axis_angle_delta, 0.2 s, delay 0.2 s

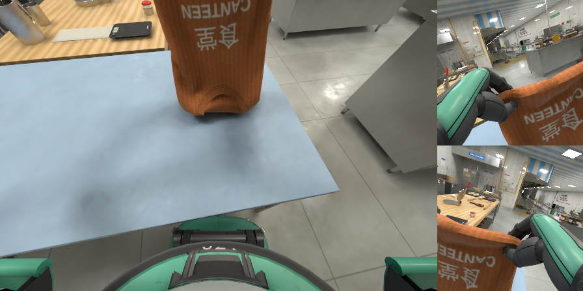R 589 -86 1133, 48 46 -75, 84 1 54, 3, tips 16 41 123, 20 59 126, 4 58 125, -12 54 122, -27 55 109. L 584 96 1128, 47 -46 -75, -85 0 -53, 3, tips 17 -42 122, 21 -60 126, 4 -60 124, -13 -56 122, -28 -58 109. Base. Head 0 48. Camera 165 0 1204, 50 0 -87, 0 -100 0

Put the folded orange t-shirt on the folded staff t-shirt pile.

right position: 3.5 -0.2 -2.6; rotation: 0.16 0.98 -0.12 2.2; gripper: 0.0; thumb: 0.2 1.9 -0.8; index: 0.0 -1.4 -0.5; middle: 0.1 -0.5 -0.2; ring: 0.0 -0.1 -0.1; little: 0.0 0.0 0.0
left position: 3.5 -0.1 -2.6; rotation: 0.01 1.00 0.04 1.8; gripper: 0.0; thumb: 0.1 -1.6 -0.7; index: 0.0 1.2 -0.5; middle: 0.0 0.4 -0.2; ring: 0.0 0.0 -0.1; little: 0.0 0.0 0.0
base: 0.0 0.0 0.0
